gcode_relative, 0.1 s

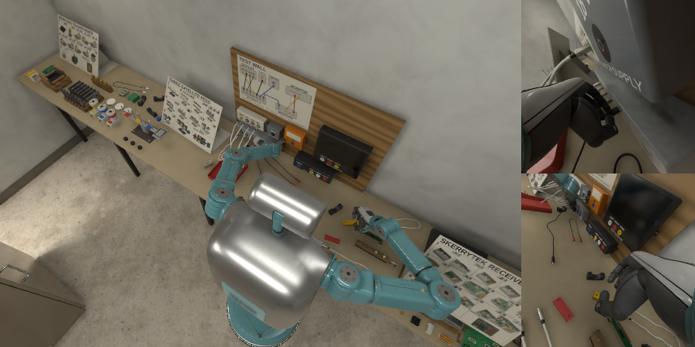R 407 -200 181, -14 22 -97, 85 53 0, 10, tips 18 29 106, 18 65 108, 6 43 74. L 616 440 51, 34 18 -93, -6 -98 -21, 2, tips 16 -35 107, 18 -58 109, 7 -45 63. Base. Camera -271 -143 1418, 45 29 -84, 56 -83 1

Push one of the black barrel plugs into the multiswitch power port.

T1 G91 G1 X0.0 Y0.0 Z0.0 A0.0 B0.0 C0.0 S10.3
T2 G91 G1 X-4.2 Y-1.4 Z4.3 A0.0 B0.0 C-0.2 S6.5
T2 M100 (thumb) 0.3 2.4 0.5
T2 M100 (index) -0.5 -3.2 -0.1
T2 M100 (middle) 0.0 0.5 1.0
